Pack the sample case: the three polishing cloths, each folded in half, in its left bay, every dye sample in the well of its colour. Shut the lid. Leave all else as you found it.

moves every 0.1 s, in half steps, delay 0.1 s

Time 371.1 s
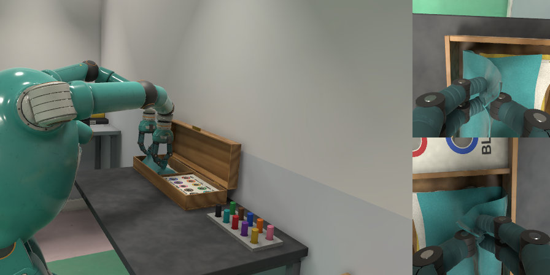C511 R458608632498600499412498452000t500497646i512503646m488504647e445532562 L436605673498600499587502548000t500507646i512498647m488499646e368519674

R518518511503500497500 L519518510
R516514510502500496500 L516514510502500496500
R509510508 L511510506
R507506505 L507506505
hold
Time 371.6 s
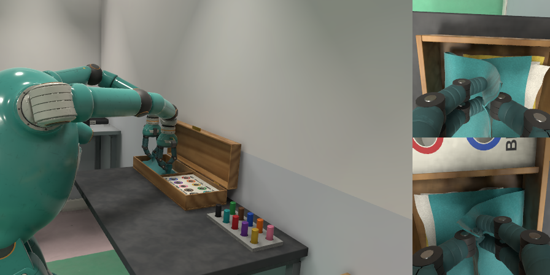C511 R462612634500600500413500451000t500497646i512503646m488504647e440538565 L440609676500600500588500548000t500507646i512498647m488499646e371522673

L500502500
hold
hold
hold
R503502503502500499500 L503502503502500499500
R505506503503500495500 L505504503502500496500
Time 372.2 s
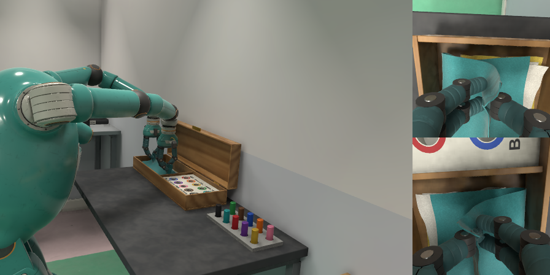C511 R462612635500600500413500452000t500497646i512503646m488504647e440538565 L440609676500600500588500548000t500507646i512498647m488499646e371522673

R510510505503500492500 L510508505505500493500
R511510506506502489500 L511510506506500489500
R511512506506502489500 L511512506505500488500
R511510506506500489500 L509512508505500488500
R508510506506500489500 L508512506506500489500
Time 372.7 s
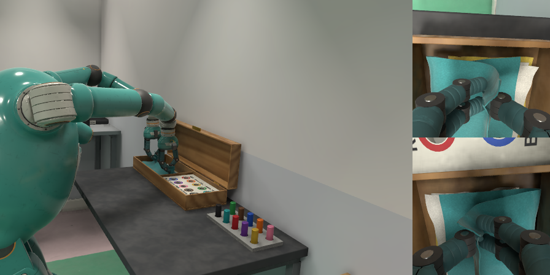C511 R465615636509600505413510452000t500497646i512503646m488504647e442537563 L443612678509600505587490548000t500507646i512498647m488499646e370523674

R510508505506500489500 L507510505506500489500
R507504505505500490500 L505506503505500490500
R503504503505500493500 L503504503505500493500
L501502502502500496500
hold
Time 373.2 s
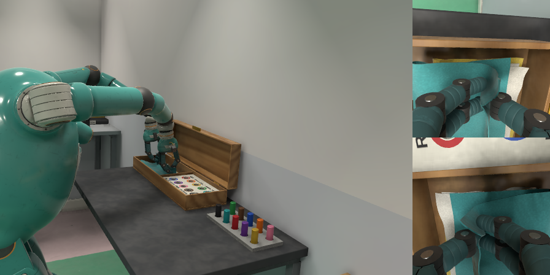C511 R467616637517598510414519453000t500497646i512503646m488504647e444535562 L444614679517598510586481547000t500507646i512498647m488499646e368523674

hold
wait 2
Rt500522486i500484491m500483491 Lt500477487i500518490m500516491
R500500500500500497500t500506494i500497497m500496496 L500500500502500499500t500492493i500504495m500502496
Rt500488499i500512500m500511499 Lt500509499i500487499m500486500
R500498500502500496500t500481500i500518501m500517500 L500498500502500496500t500516500i500482500m500481501
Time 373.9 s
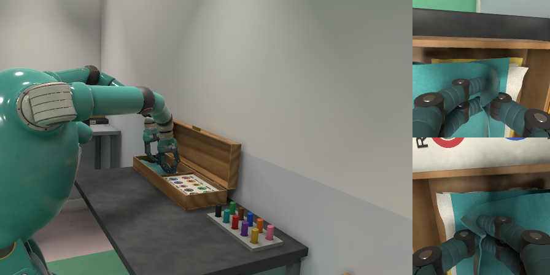C511 R467616637518598510414520453000t500494644i512505645m488506646e444534562 L444614679517598510586480547000t500508644i512495646m488495645e368523674

R500500500502500496500t500481501i500519501m500518501 L500498500502500496500t500517501i500481500m500481501
R500500500502500496500t500489501i500511501m500511501 L500500500502500496500t500510501i500489501m500489501
R500500500502500496500t500497500i500503500m500504500 L500500500503500495500t500503500i500496500m500496500
R500498500503500495500 L500500500503500495500
R499500498503500495500t500501500m500499500 L500500500502500496500t500499500m500501500
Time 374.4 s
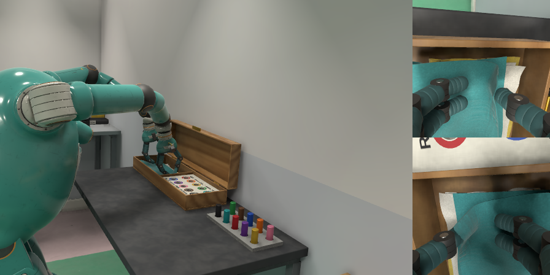C511 R467616638522597512415525453028t500477645i512522647m488522646e445532562 L445614679522597512585475546027t500523645i512479646m488478647e366522675

R500500500 L499500498502500496500
R500500500502500499500
R500500500502500499500 L500500500502500499500
hold
L500500500
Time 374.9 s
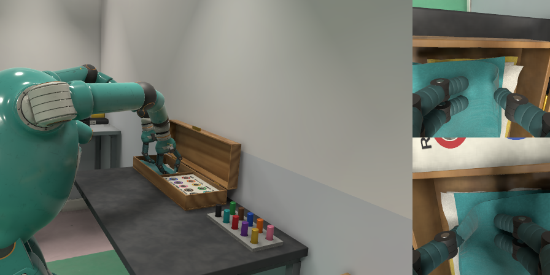C511 R467616637524596513416527454027t500478646i512521647m488521646e445531561 L444614679524596513584473546026t500522645i512479646m488479647e365522675

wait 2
R501496502 L501496502
R501490502500500497500 L503492503502500499500
R504484502502500496500 L504488502502500496500
R504480502502500496500 L503482500502500496500
R503474500 L501476502
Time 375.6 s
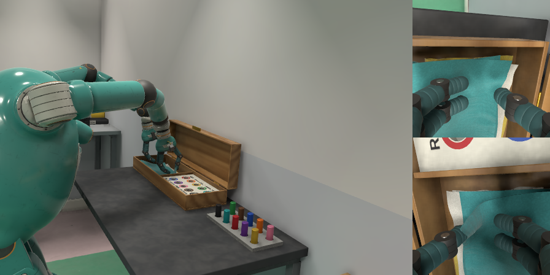C511 R468613638526595514416530454027t500478646i512521647m488521647e446528561 L445611679526596514584470546026t500522645i512479646m488479647e364521675

R500470500 L501474502502500499500
R502468499 L502472499e493480498
R500468494 L500472497
R499466493500500503500 L497472497
R498468494 L496472495
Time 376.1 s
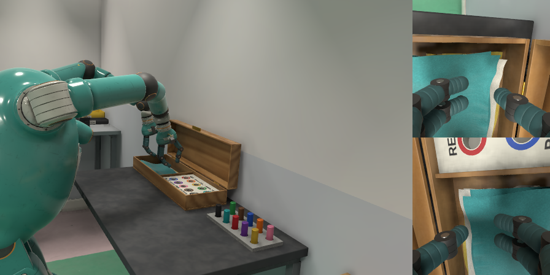C511 R468604637526596514416530454027t500478646i512521647m488521647e447522559 L445604679527595515584470546026t500522645i512479646m488479647e362517675

R498472494498500501500 L495476494
R498476494498500501500e499478496 L495480494
R499484493 L496486495
R499488496498500501500 L497490497
L499496498
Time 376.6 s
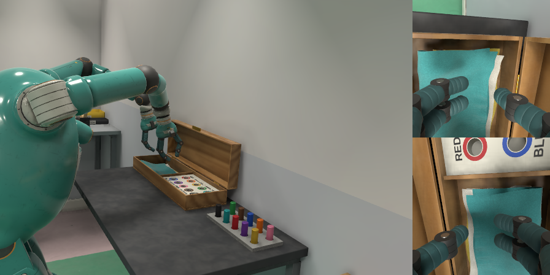C511 R467599635525596513416528454027t500478646i512521647m488521647e448517558 L444599677527595515584470546026t500522645i512479646m488479647e360515675

R500498500
hold
L500498500
hold
hold
E492501
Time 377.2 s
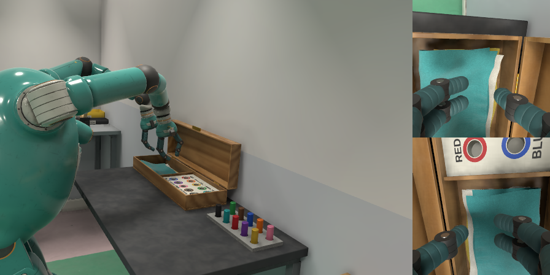C511 R467599635524596513416528454027t500478646i512521647m488521647e448517558 L444598677527595515584470546026t500522645i512479646m488479647e360514675

E469502
E436503
E404504
E383505
E381506
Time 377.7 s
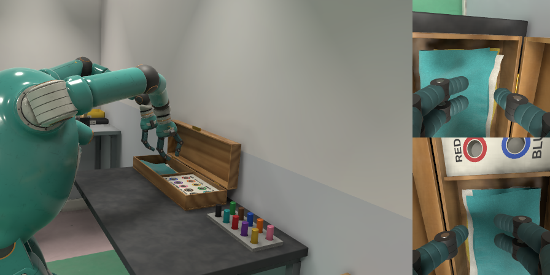C511 R467599635524596513416528454027t500478646i512521647m488521647e448517558 L444598677527595515584470546026t500522645i512479646m488479647e360515675

E396505
E428504
hold
hold
hold
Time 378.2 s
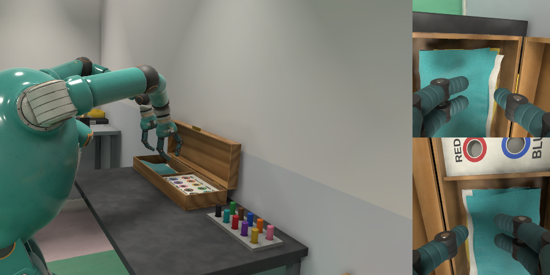C511 R467599635524596513416528454027t500478646i512521647m488521647e448517558 L444598677527595515584470546026t500522645i512479646m488479647e360515675

hold
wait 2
R500500498t500499500i500501500m500501500
R503498490t500496500i500504500m500504500 L498498498
R508496481500500502500 L495496495
R516494468500500504500t500497500 L491492491
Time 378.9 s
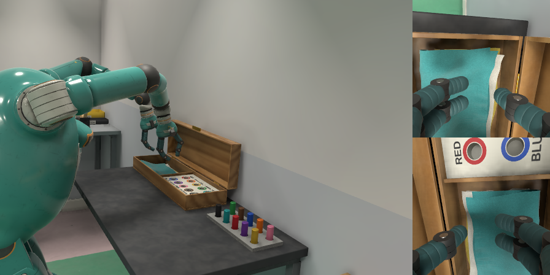C511 R468598633524596513416527454032t500475646i512524647m488524647e449515556 L443598677527595515584470546026t500522645i512479646m488479647e359514675

R522492454497500506500 L489490489
R529490439495500505500m500501500 L486488486
R533488429495500507500 L482486484498500502500
R535488426495500507500 L482486482
R535490426495500507500 L482486482
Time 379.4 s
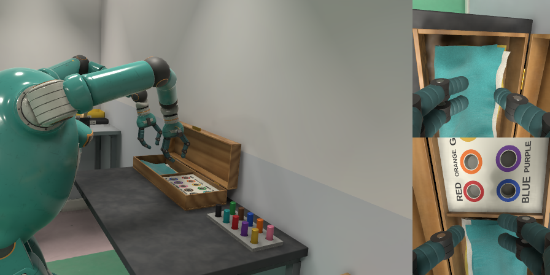C511 R475596617518598510414521453035t500474646i512525647m488525647e459509543 L439595673526596514584470546026t500522645i512479646m488479647e355512675

R537494426495500507500 L480486481500500502500
R537496426495500507500 L480488481
R537496426495500507500 L480490481500500502500
R537496426495500507500e523488440 L480490483
R537498426497500508500e521490440 L480490481498500502500
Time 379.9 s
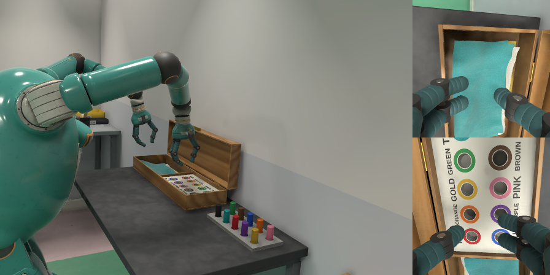C511 R485594596512599506413513452035t500474646i512525647m488525647e468505526 L434591668525596514584471546026t500522645i512479646m488479647e351510676

R537500426497500506500 L480492481
R539502424495500505500 L480492481500500502500
R542502422495500505500 L480492481
R542502420497500506500 L480494481
R542504420 L478494481e488488497
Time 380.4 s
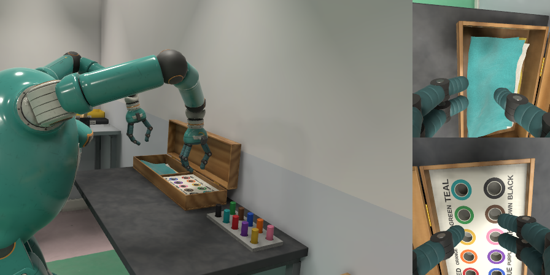C511 R496595575506600503413507452035t500474646i512525647m488525647e473505508 L429589663524596513584473546026t500522645i512479646m488479647e347509676

R544506421498500504500 L478494479e488488497
R544506423498500504500 L478494479498500502500
R541510426498500504500 L478496481
R539510430498500504500 L480494481
R534512436498500504500 L478496479
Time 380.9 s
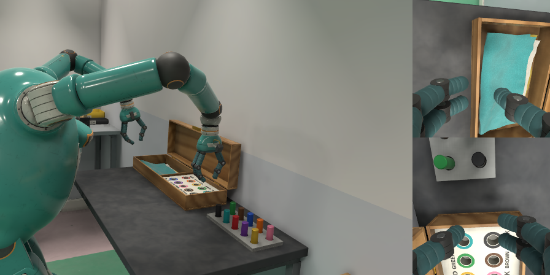C511 R506597555502600502412503452035t500474646i512525647m488525647e475508493 L423588657523596513585473546026t500522645i512479646m488479647e343507675

R531514443498500504500 L478496479
R525524457e502510484 L482496484
R520534468498500502500 L486498486500500502500
R513534479 L489500491
R508526487 L493500493
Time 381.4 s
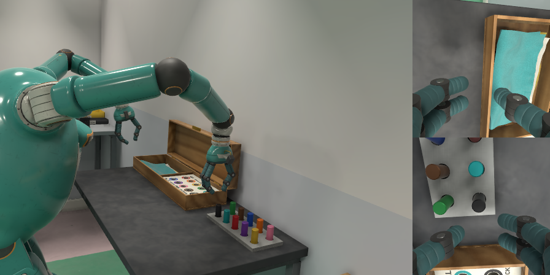C511 R512604544500600500412500452035t500474646i512525647m488525647e476512488 L418587653522597512585474547026t500522645i512479646m488479647e341507675

R503512494
R500504498
hold
hold
R502502500 L500500500
R504506498
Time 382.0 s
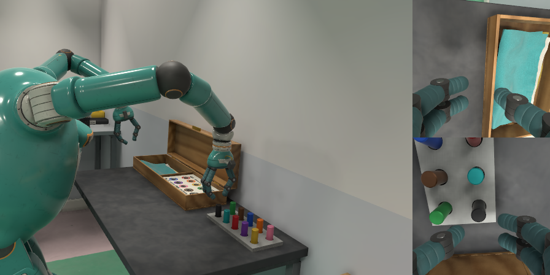C511 R513606543500600500412500452035t500474646i512525647m488525647e476513488 L418587653522597512585474546026t500522645i512479646m488479647e341507675

R506512499
R506516497
R506520497
R506522497
R504522498
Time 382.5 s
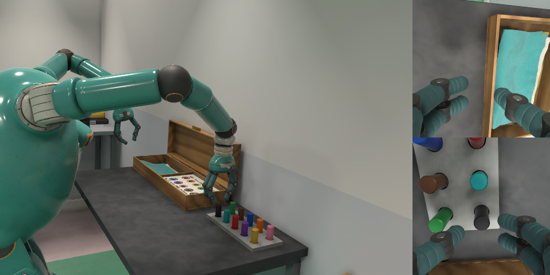C511 R515610542500600500412500452035t500474646i512525647m488525647e477516489 L418587653522597512585474546026t500522645i512479646m488479647e341507675

R500522500
R500522500
R500520500
R500516500
R500510500
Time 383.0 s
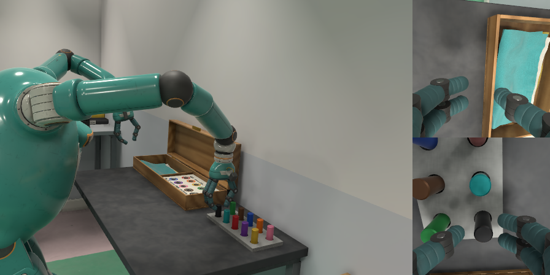C511 R515615542500600500413500452035t500474646i512525647m488525647e477519490 L418587653522597512585474546026t500522645i512479646m488479647e341507675

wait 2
R500500500
hold
Rt500504500i500496500m500496500
Rt500505500i500495500m500495500
Rt500505500i500495500m500495500
Rt500505500i500495500m500495500
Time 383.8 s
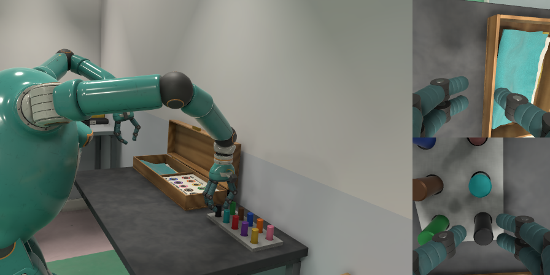C511 R515616542500600500412500452028t500477646i512522647m488522647e477519490 L418587653522597512585474546026t500522645i512479646m488479647e341507675

Rt500505500i500495500m500495500
Rt500505500i500495500m500495500
Rt500505500i500495500m500495500
Rt500505500i500495500m500495500
Rt500501500i500495500m500498500
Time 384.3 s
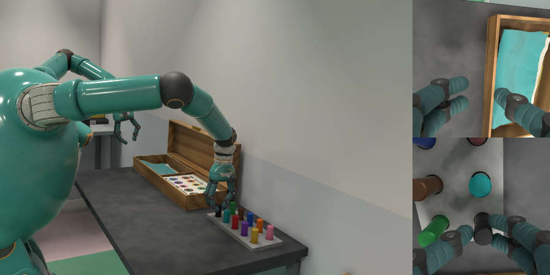C511 R515616542500600500412500452014t500484646i512515647m488516647e477519490 L418587653522597512585474546026t500522645i512479646m488479647e341507675

Rt500501499i500499499
Rt500506497i500497498m500496498
Rt500510496i500494497m500493497
Rt500512495i500492497m500491496
Rt500511496
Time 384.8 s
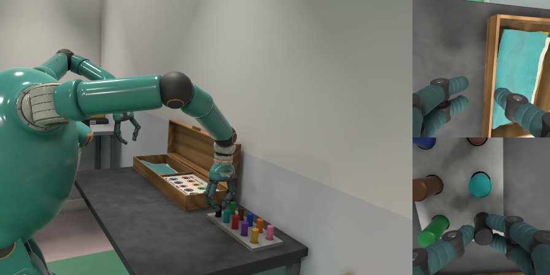C511 R515616542500600500412500452011t500486645i512513646m488514646e477519490 L418587653522597512585474546026t500522645i512479646m488479647e341507675

hold
Rm500492497
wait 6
R500494500
R500488500
R500480500
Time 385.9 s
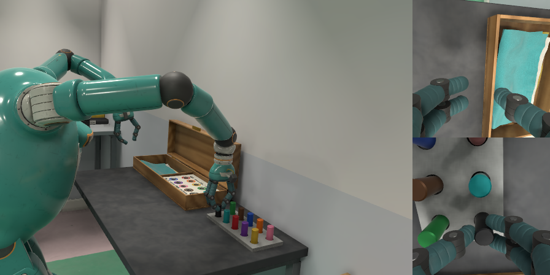C511 R515615542500600500412500452010t500486645i512513646m488514646e477518490 L418587653522597512585474546026t500522645i512479646m488479647e341507675

R500472500
R500462500
R500456500
R498462500
R498472502
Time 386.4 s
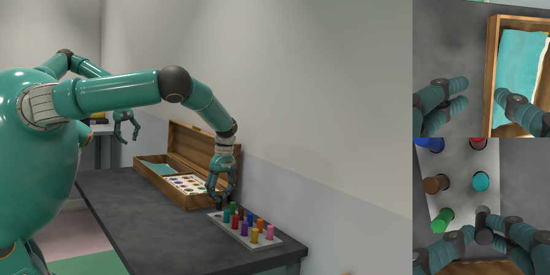C511 R515606542500600500412500452010t500486645i512513646m488514646e476514487 L418587653523597512585474546026t500522645i512479646m488479647e340507675

R495474505
R493468511
R483462524
R474466533e494474517
R469480543
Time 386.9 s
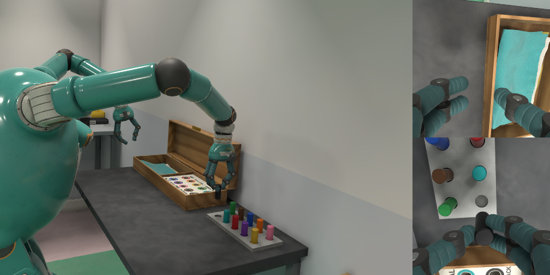C511 R512598546500600500412500452010t500486645i512513646m488514646e475509489 L418587652522597512585474546026t500522645i512479646m488479647e341507675

R464494546
R462500550
R462500552
R462502550
R464504548
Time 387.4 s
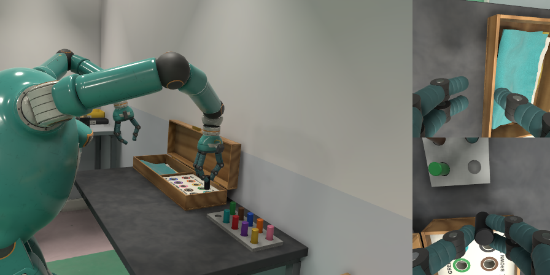C511 R502596559500600500412500452010t500486645i512513646m488514646e474507497 L418587653522597512585474546026t500522645i512479646m488479647e341507675

R466510544
R469516541
R476526529
R485532520
R493528511
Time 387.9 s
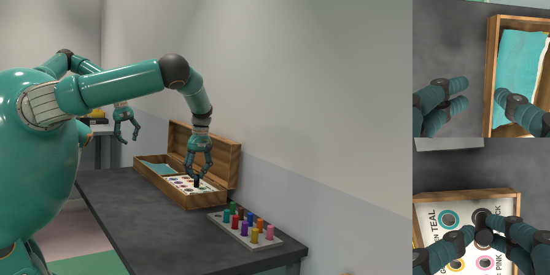C511 R494601569500600500412500452010t500486645i512513646m488514646e475509506 L418587653522597512585474546026t500522645i512479646m488479647e341507675

R498520504
hold
R500502500
hold
R500500500
hold
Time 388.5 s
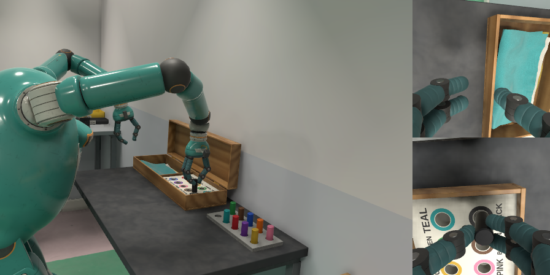C511 R494604570500600500412500452010t500486645i512513646m488514646e475511507 L418587653523597512585474546026t500522645i512479646m488479647e340507675

R500504502
R501508506
R501510506
R502508504
R500510500
R498512500
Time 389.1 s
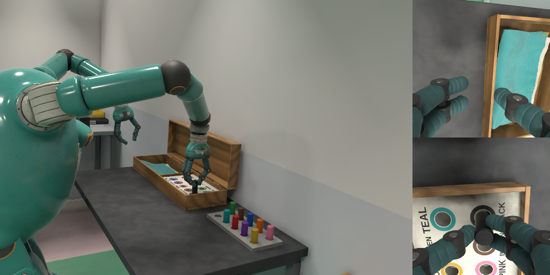C511 R494606571500600500412500452010t500486645i512513646m488514646e475512508 L418587653522597512585474546026t500522645i512479646m488479647e341507675

R498512500
R500510500e499500508
hold
hold
R500500500
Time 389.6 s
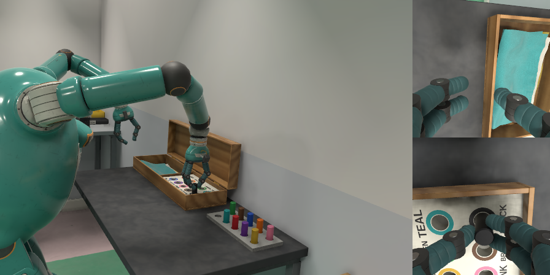C511 R494609571500600500412500452010t500486645i512513646m488514646e475513509 L418587653523597512585474546026t500522645i512479646m488479647e341507675

hold
R500502500
R500504500
R500510500
R500514500
R500516500
R500514500
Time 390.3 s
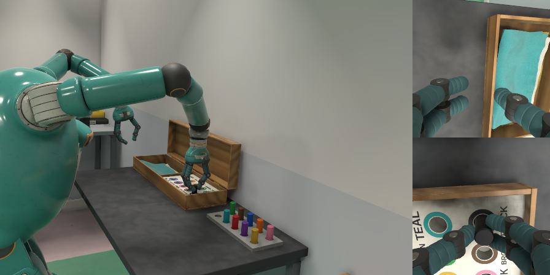C511 R494611571500600500412500452010t500486645i512513646m488514646e475514510 L418587653522597512585474546026t500522645i512479646m488479647e341507675

R500514500
hold
hold
hold
Rt500507497i500495498m500494498
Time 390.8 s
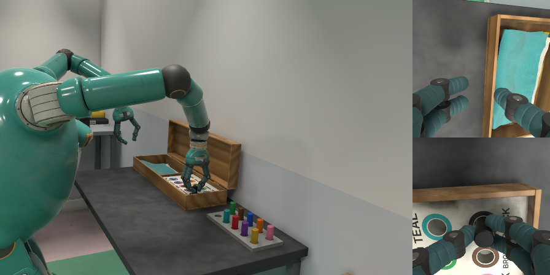C511 R494612571500600500412500452010t500487645i512512646m488514646e475515510 L418587652522597512585474546026t500522645i512479646m488479647e341507675

Rt500502499i500498499m500498499
Rt500499500i500501500m500501500
Rt500498500i500502500m500502500
Rt500497500i500503500m500503500
R500502500t500496500i500504500m500504500
Rt500490500i500511500m500510500
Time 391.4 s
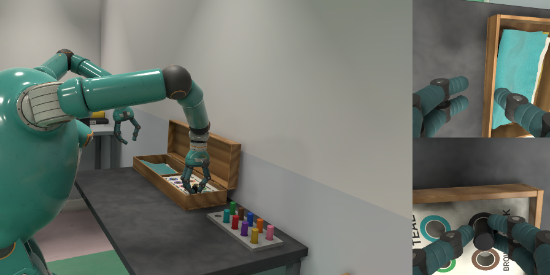C511 R494613571500600500412500452017t500483645i512516646m488518646e476515510 L418587653523597512585474546026t500522645i512479646m488479647e340507675

Ri500509501m500508501
Ri500507501
hold
hold
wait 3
R498492500
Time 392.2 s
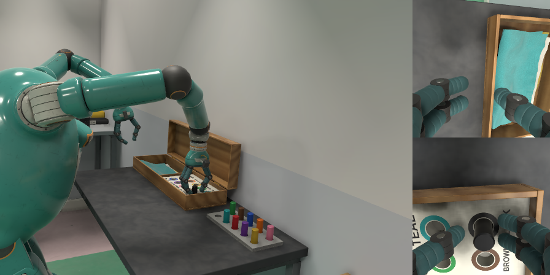C511 R494613571500600500412500452034t500474645i512525647m488525647e475515510 L418587653523597512585474546026t500522645i512479646m488479647e340507675

R500482500
R502472498
R505466491
R517464474
R527468459
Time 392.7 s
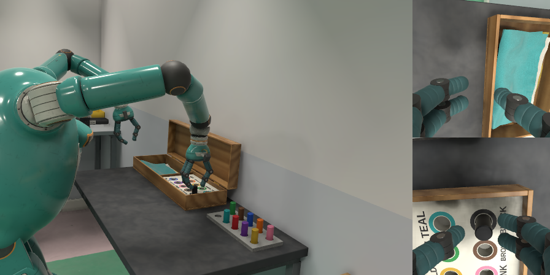C511 R496606569500600500412500452034t500474645i512525647m488525647e475511506 L418587653523597512585474546026t500522645i512479646m488479647e340507675

R534476450
R536484448
R539492446
R539494444
R539498444
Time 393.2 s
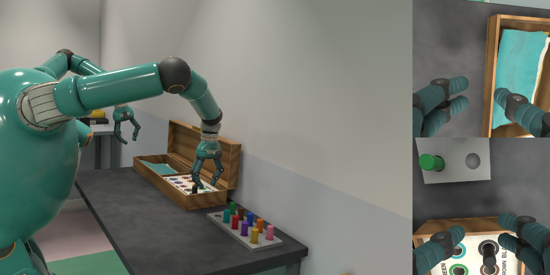C511 R505602554500600500412500452034t500474645i512525647m488525647e475510494 L418587653523597512585474546026t500522645i512479646m488479647e340507675

R539500444e498500468
R537506444
R539506446
R536514448
R534514452
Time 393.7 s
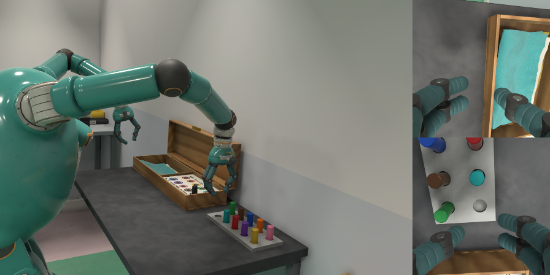C511 R515603539500600500412500452034t500474645i512525647m488525647e475512485 L418587653522597512585474546026t500522645i512479646m488479647e341507675

R527520459
R522522466
R517520478500500498500
R512514487
R505508495
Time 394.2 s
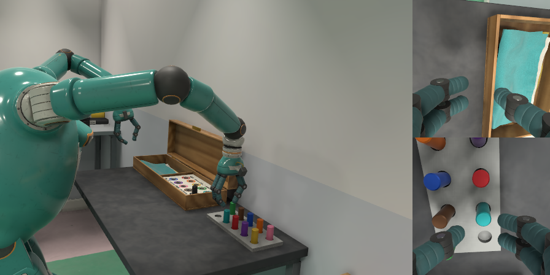C511 R521608531500600500412500452034t500474645i512525647m488525647e476516482 L418587653523597512585474546026t500522645i512479646m488479647e341507675

hold
hold
R498504500t500503501i500497500m500497500
R498508500t500502499m500497499
R500512500t500502500m500497500
R500516500t500503499i500498499m500497499
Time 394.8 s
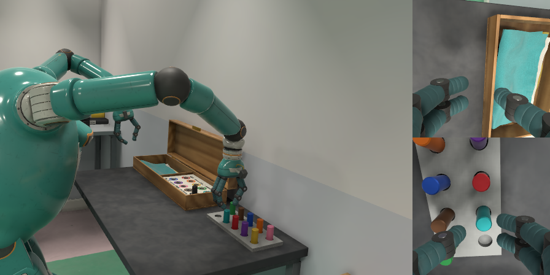C511 R521609531500600500412500452030t500476645i512523647m488523647e476517482 L418587653523597512585474546026t500522645i512479646m488479647e341507675

R500518500t500507499i500495499m500495499
R500518498t500501500i500498500m500499500
R500518500t500498501i500501501m500501501
R500518500
R500514500
